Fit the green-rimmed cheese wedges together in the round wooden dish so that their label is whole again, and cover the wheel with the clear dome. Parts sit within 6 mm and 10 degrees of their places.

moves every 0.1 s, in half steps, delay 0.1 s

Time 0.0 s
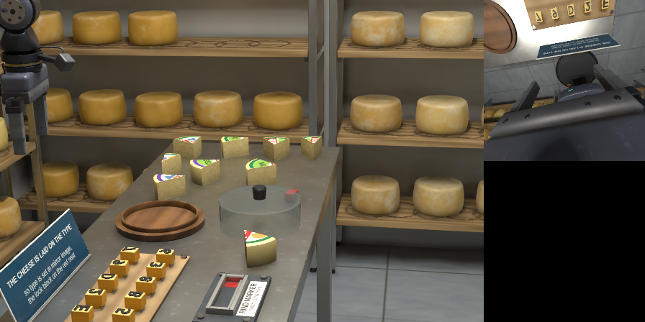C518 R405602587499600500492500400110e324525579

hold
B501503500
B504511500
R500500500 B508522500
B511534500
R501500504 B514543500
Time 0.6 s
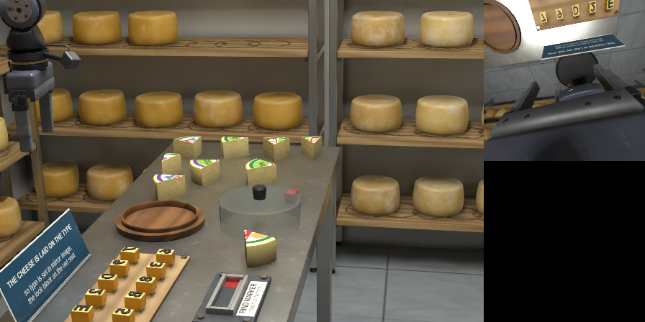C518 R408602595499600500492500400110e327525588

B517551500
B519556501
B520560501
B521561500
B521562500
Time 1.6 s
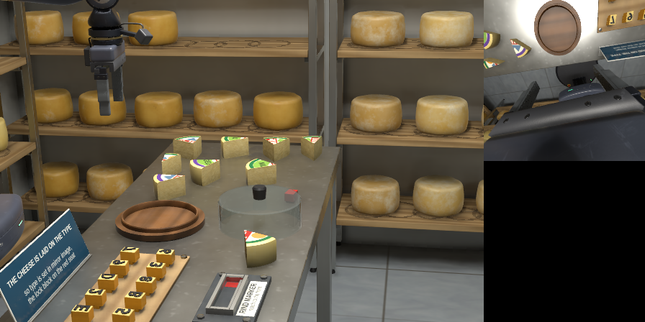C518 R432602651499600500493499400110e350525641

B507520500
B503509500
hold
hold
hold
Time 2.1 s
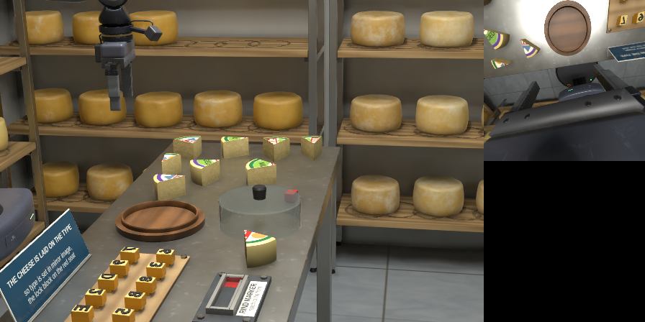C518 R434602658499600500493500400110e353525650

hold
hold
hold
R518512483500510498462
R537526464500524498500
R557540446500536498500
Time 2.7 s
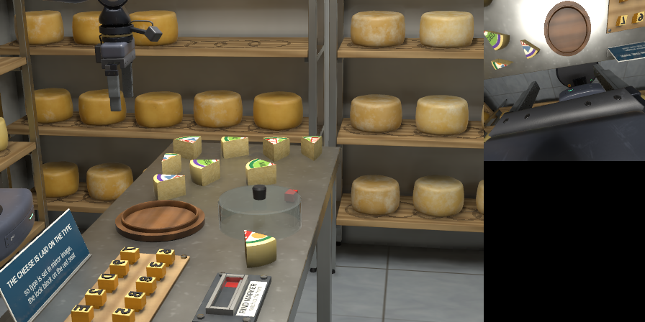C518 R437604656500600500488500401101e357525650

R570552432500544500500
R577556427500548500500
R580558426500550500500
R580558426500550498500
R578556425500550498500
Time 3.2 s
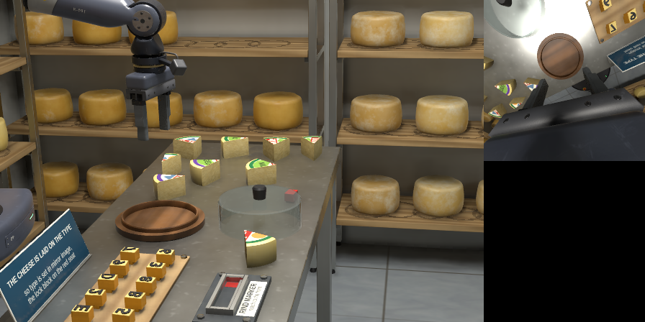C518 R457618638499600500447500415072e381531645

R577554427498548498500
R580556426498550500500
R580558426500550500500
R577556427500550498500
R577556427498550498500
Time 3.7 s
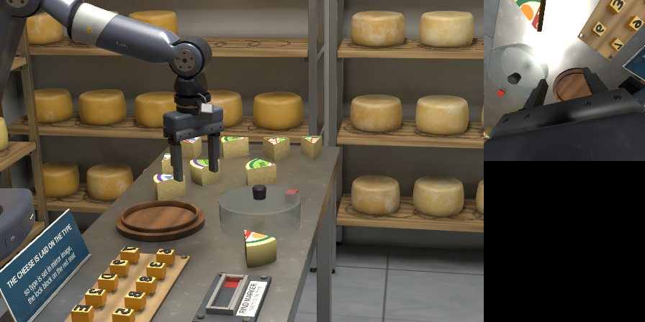C518 R478634618499600501415499447072e404546634

R580558426498550498500
R577556427500548498500
R572550432500546498500
R555536449500536498500
R537524466498524498500
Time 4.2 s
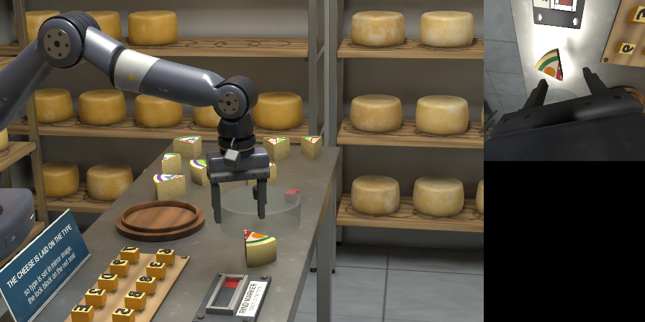C518 R497647601500600501401500486072e420566625

R517510485498512500500
hold
hold
hold
R498498500
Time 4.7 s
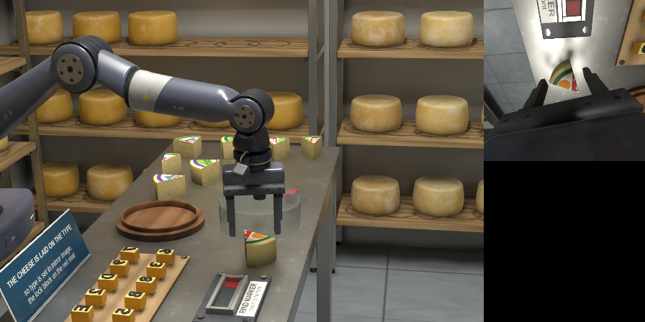C518 R502651596500600500400500497072e424574622

hold
R498496498
hold
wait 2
R507510505500498498500
R517522509500496498500
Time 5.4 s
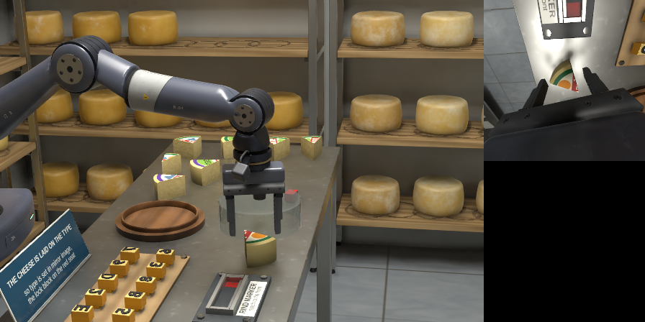C518 R502651596500600500400500497072e424574622

R513534509500496500500
R506538503
R500534502
R498528502
R498516500
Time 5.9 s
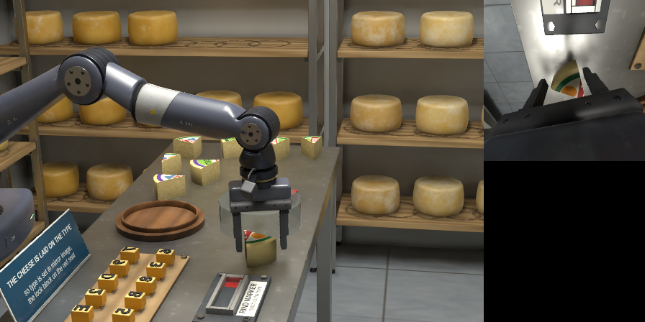C518 R505661597500600500400500495072e427580622

hold
R498498500
R498498502500500500480
hold
R498498500
hold
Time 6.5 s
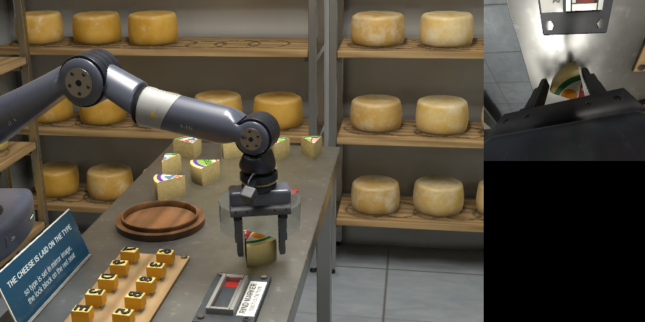C518 R505662597500600500400500495058e427581622

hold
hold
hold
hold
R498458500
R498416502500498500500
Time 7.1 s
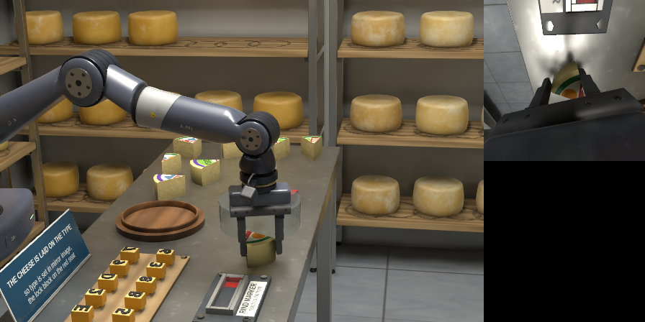C518 R505661597500600500400500495055e427581622

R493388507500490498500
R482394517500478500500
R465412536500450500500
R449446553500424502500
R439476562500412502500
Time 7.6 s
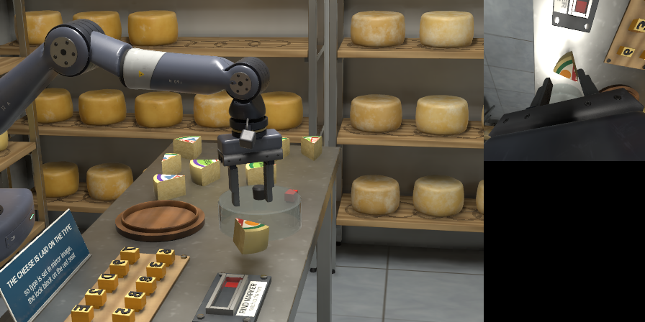C518 R498635604500600500408500460052e418562627

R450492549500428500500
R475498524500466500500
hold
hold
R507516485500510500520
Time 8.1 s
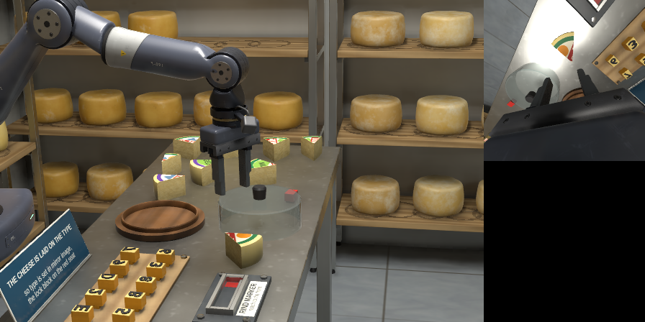C518 R492635611500600500426500433052e413555631

R516534470500520500500
R525556456500530500500
R530564449500536500500
R525556456500532500500
R514538472500520498500
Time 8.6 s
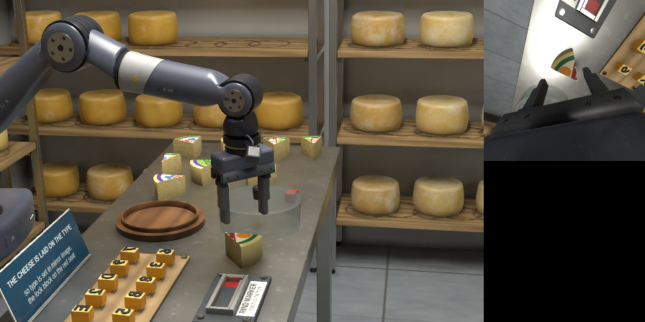C518 R498647601499600500412499452072e420565626

R505518487500510498500
hold
hold
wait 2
R500508502
R500522502
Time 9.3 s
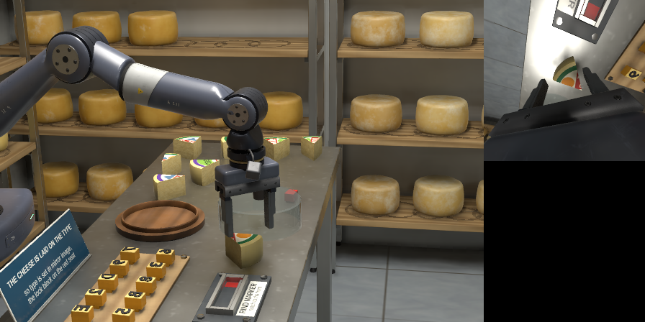C518 R500651598500600500409500458072e422570623

R500536502
R498540502
R498536502
R498526500
R498514500
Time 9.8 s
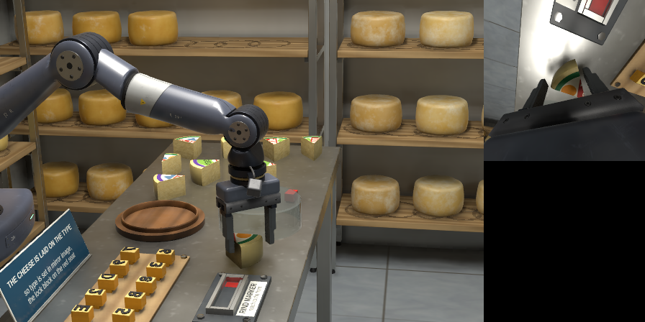C518 R500660599500600500409500458072e424573623

hold
hold
R498498500498500500480
hold
hold
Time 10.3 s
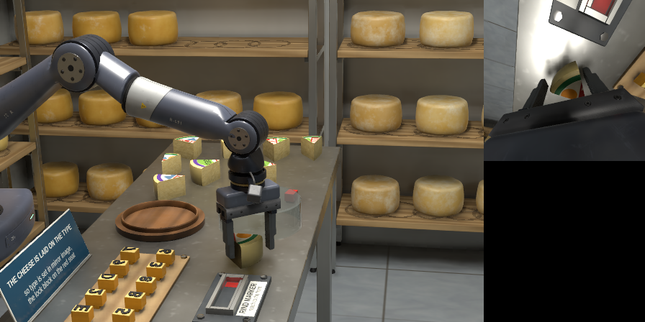C518 R500662599500600500409500458067e424573623

hold
hold
hold
hold
hold
R500458502
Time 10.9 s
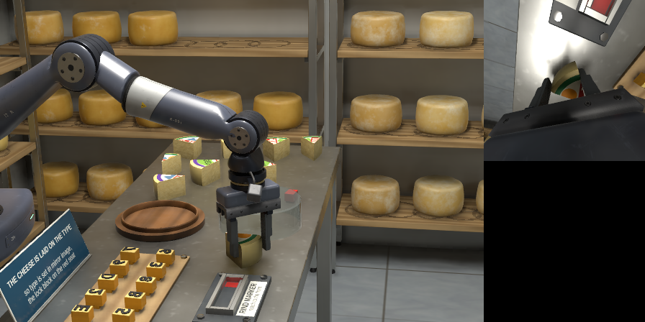C518 R500662599500600499409500458055e424573623

R498416502502498500500
R493390507502490500500
R482394517500478500500
R464414540500450500500
R446444559500424500500
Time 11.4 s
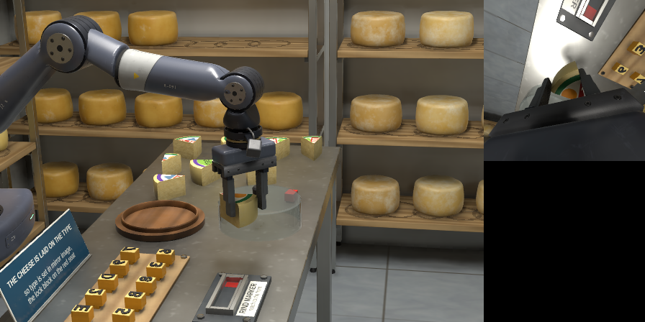C518 R496638603500600500419500441055e417561627

R438472567500412500500
R438490569500410502500
R438498569498408502500
R435498571498406500500
R435496571500406500500
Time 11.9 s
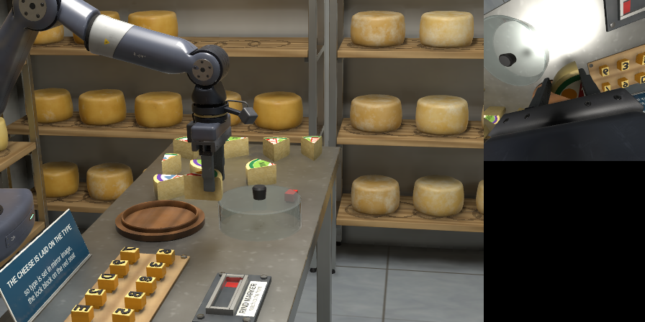C518 R480634622500600499491500400055e403544637

R435498571500406502500
R436498569500408502500
R436498569500408500500
R435498571500406500500
R435498571500406502500
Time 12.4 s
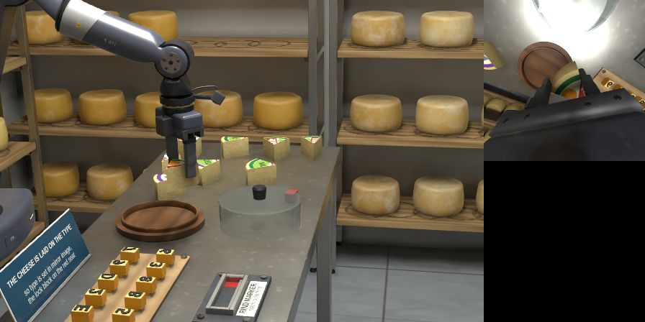C518 R462635641500600500571500429055e389534646

R436506569500406502500
R438518567500410500500
R443546562500416500500
R451568556500426500500
R467566536500450500500
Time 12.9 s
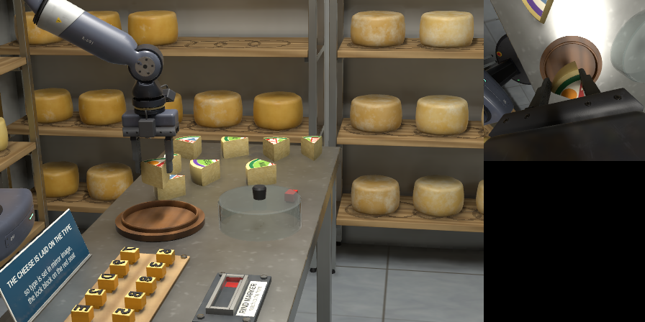C518 R447644659500600500600500502055e382531652

R480546521500472500500
R490524508500488500500
hold
R498498498
hold
R498502498
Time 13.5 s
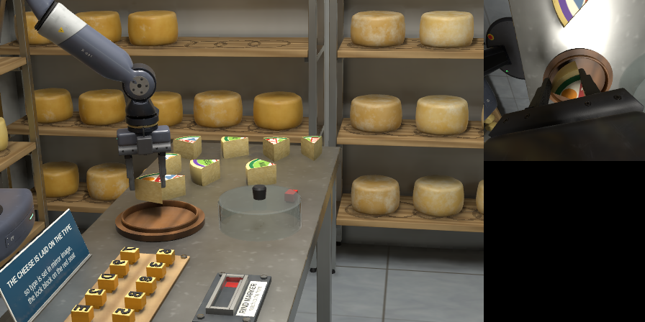C518 R444651661500600500599500515055e385533654

R493514493
R490528490
R491534492
R494534497502500500510
R498520498
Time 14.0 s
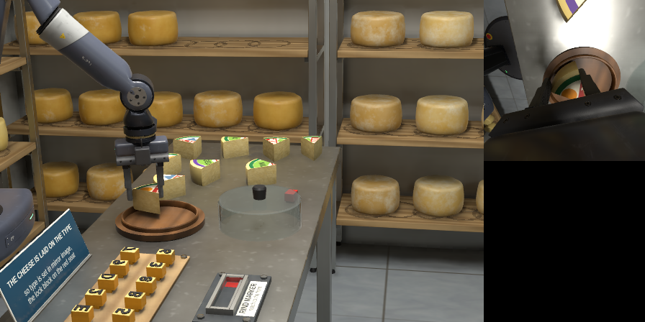C518 R443658660500600500599500515057e389535653

hold
hold
hold
R498500500
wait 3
R498466498
R498434498498504500512
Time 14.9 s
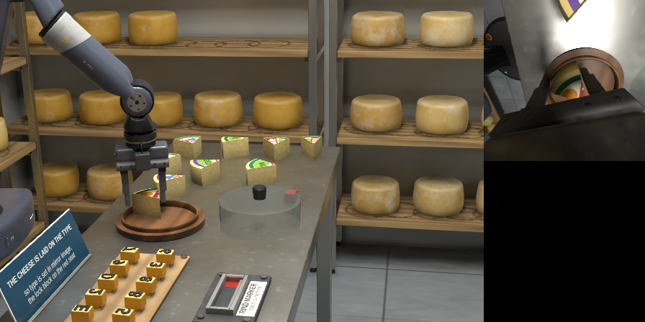C518 R443658660499600500599501515065e388534653

R498424500498528498500
R500434500500550500500
R500452500502548500500
R500468498502534500500
R498484498500518500500
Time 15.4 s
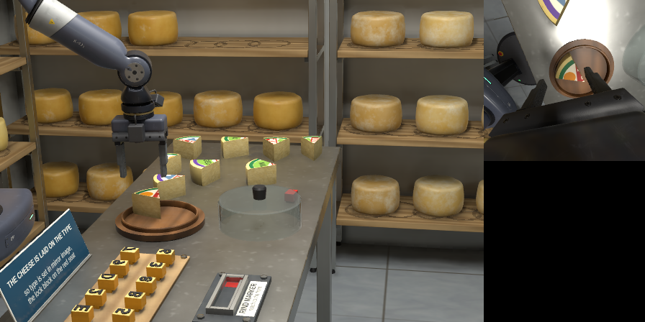C518 R443642660500600500599500485077e378530652

hold
hold
R500500500
hold
B501505500
B502513500
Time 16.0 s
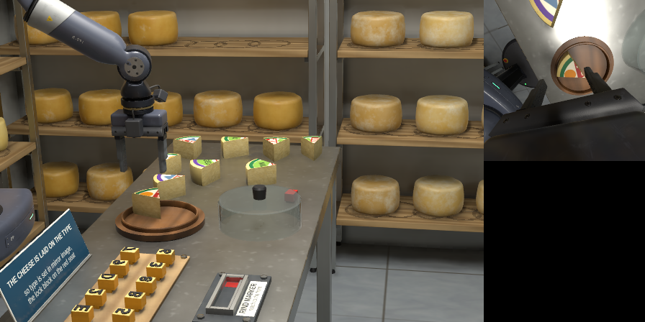C518 R443641660500600500598500480077e377529653

B504523500
B506532500
B508541500
B509548500
B510554500
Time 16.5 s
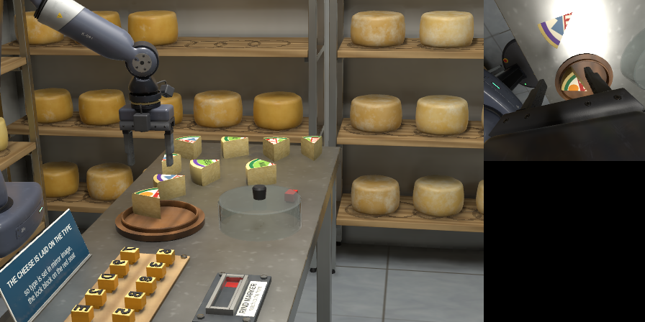C518 R446641673500600500598500480077e381529666

B510558500
B511563500
B512566499
B512567499
B512567500
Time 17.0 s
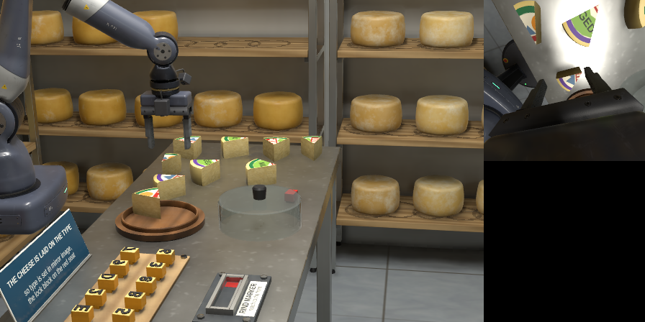C518 R455641705500600500598500480077e389529698

B512567500
B512565500
B511560500
B510554500
B509548500
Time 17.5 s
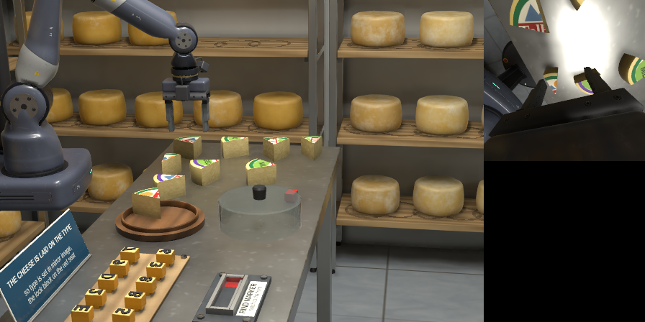C518 R464641743500600500598500480077e399529738

B507541500
B506533500
B504524500
B503515500
hold
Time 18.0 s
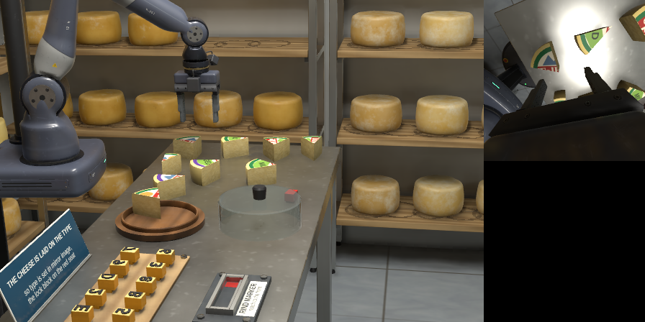C518 R469641761500600499598500480077e403529754

hold
hold
hold
R504500501
R524504501500506500500
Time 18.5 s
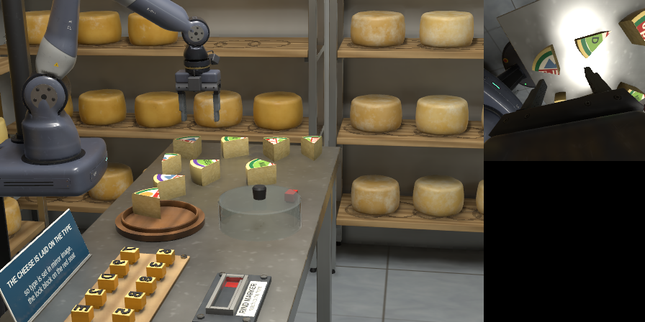C518 R469641762500600500598500480077e404530754

R551508502502514500500
R581512503502522500500
R603514504500528500500
R613518504500530500500
R615520506500532500500
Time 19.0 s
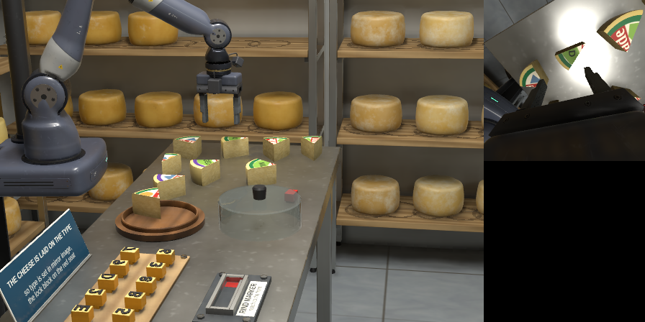C518 R486643763500600500594500465077e418536755

R613522506500532498500
R605524506500528498500
R577522503500520498500
R551516502500514498500
R522508500500508498500
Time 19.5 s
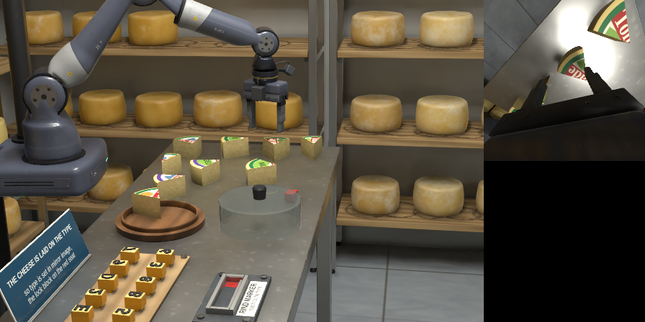C518 R515650764499600500581500441077e441554756

hold
R500498500
hold
hold
R496510499500498500500
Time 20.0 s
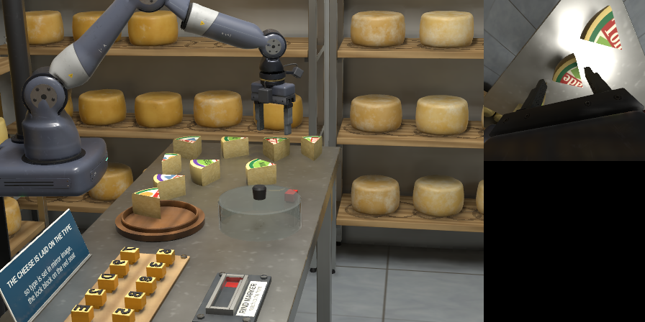C518 R518651764500600500579500439077e442555757

R496524499500496500500
R496536497
R498540498
R498536500
R498526500
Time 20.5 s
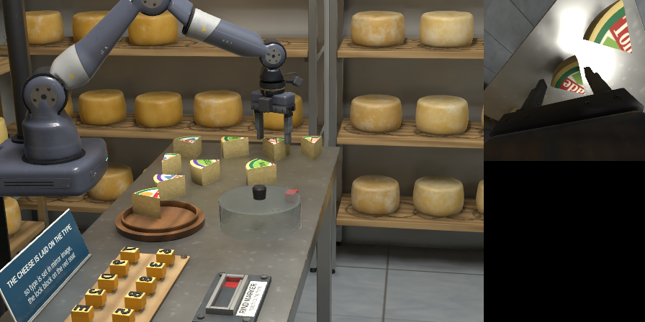C518 R517659764500600500580500440077e445559757

R498514500
hold
hold
R498498498500500500480
hold
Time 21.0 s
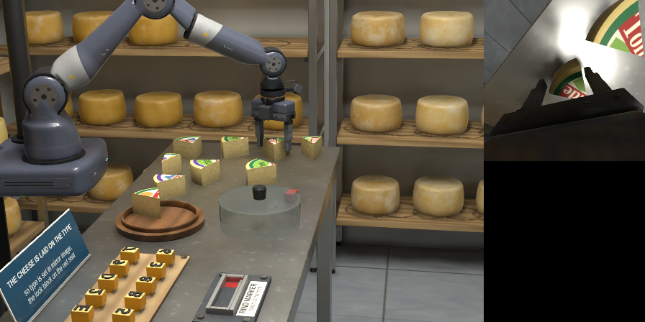C518 R517662764500600500580500440077e445559757

hold
hold
hold
hold
R498458500
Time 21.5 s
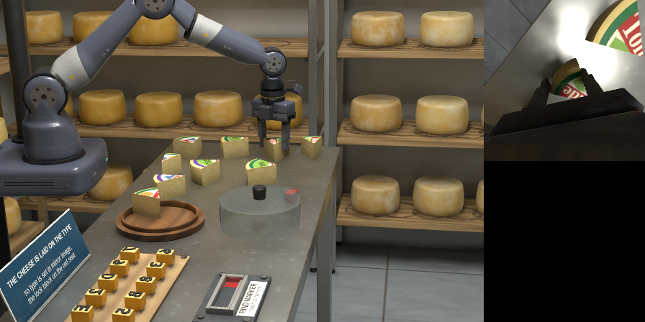C518 R517662764500600500580500440060e446560757

R495418495
R483402474500502498500
R467418447500504500500
R454448420500508500500
R444476402500508500500
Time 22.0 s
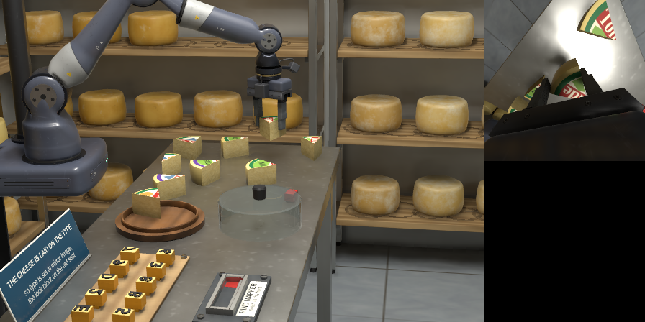C518 R514644759500600500579500439060e437550754

R437492394500508500500
R437496394500508500500
R436498390500510502500
R436498390498510502500
R435498392498510500500
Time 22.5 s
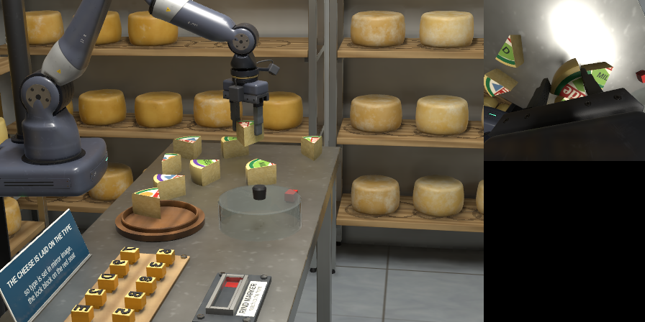C518 R497642728500600501573501432060e424540740

R435498392500508500500
R439498394500508500500
R437498392498510502500
R435498392498510502500
R437498394498508500500
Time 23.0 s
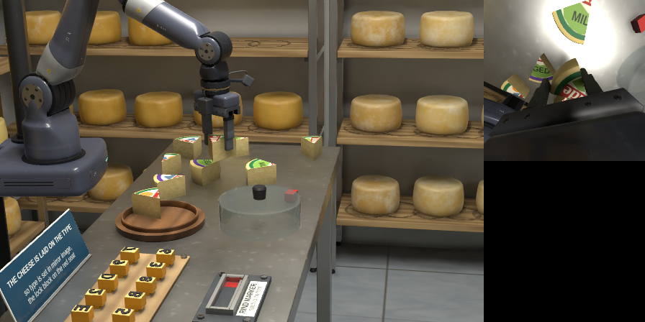C518 R481642702500600501568500427060e416538731

R437498392498508500500
R437500394500508500500
R439504396500508500500
R442506401498508502500
R456510424498508502500
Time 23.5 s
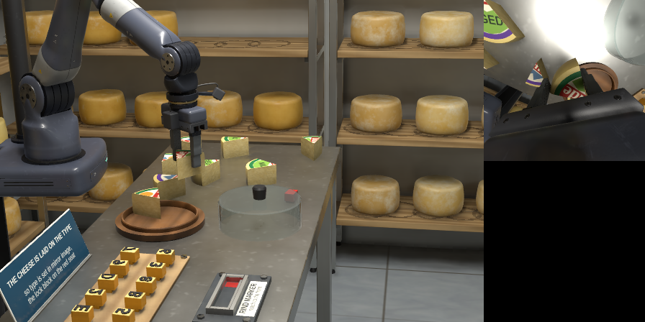C518 R463642671501600501561500421060e409539717

R471510452
R486506477
hold
R500498500
hold
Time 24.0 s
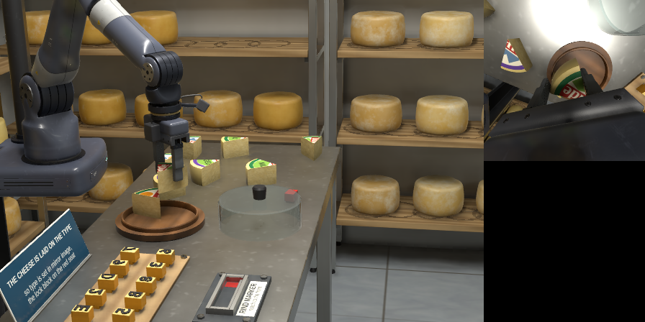C518 R458644662500600500559500420060e409540713

hold
hold
R499498504
R499500504
hold
hold
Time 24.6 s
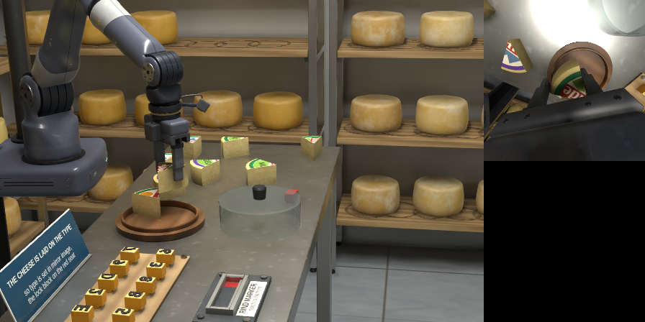C518 R458645662500600500559500420060e409540713

hold
R504514503500502500500
R507532503500504500500
R502544500
R494548497
R493546497
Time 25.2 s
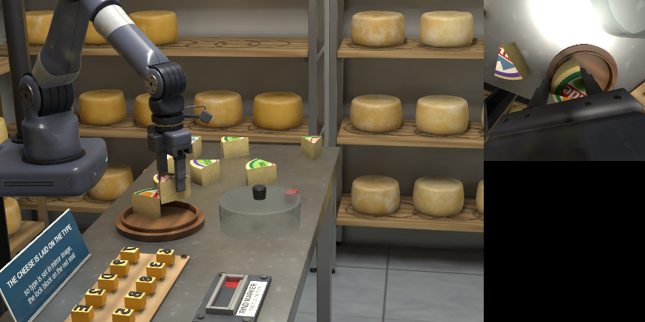C518 R459653662500600500558500419060e412544710

R496538499500500500510
R498522502500500500509
hold
hold
R502498502
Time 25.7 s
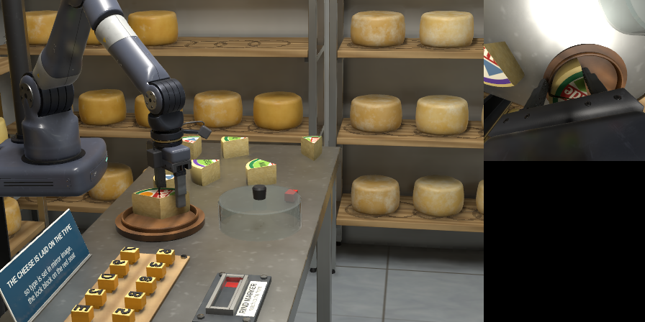C518 R458659662500600500558501418069e414546708

R507500507
R510500514500498500500
R504498513500494500500
R496498509498490500500
R493498507500490500500
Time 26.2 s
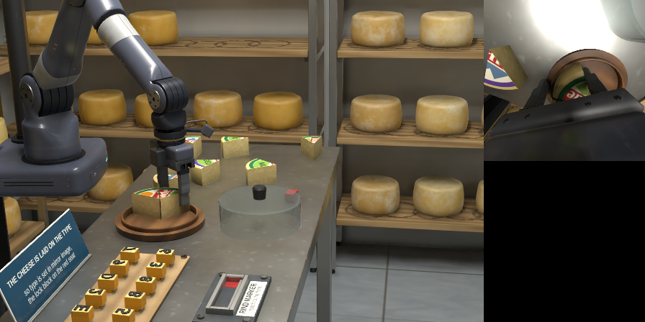C518 R459659664500600500561500421069e414545709

R491500504500490500500
R493500503
hold
hold
R500464498
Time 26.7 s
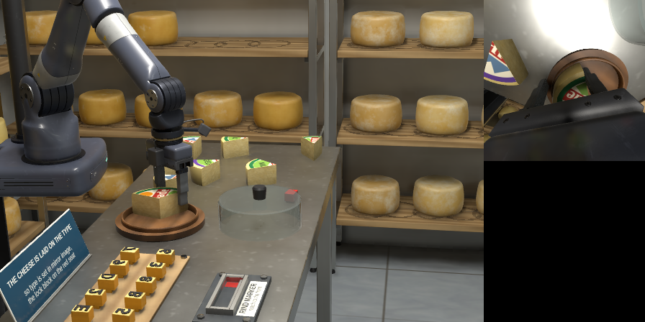C518 R458659665500600500565500424069e413545710

R505434505500494500491
R515436548500470498500
R524462596500442500500
R529482624500426500500
R530492630500422500500
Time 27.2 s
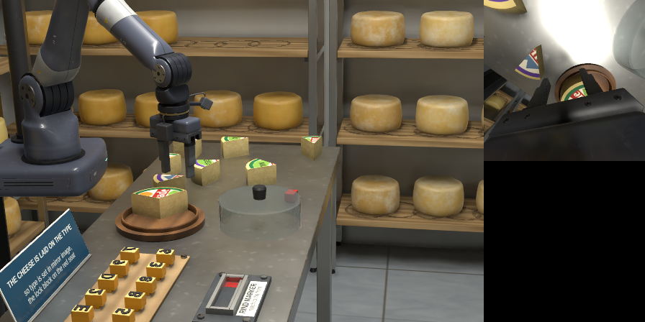C518 R463647682500600500588500453060e410537722

R528498628500422500500
R530500628500422500500
R531500632502420500500
R531500632502420500500
R531500632500420500500
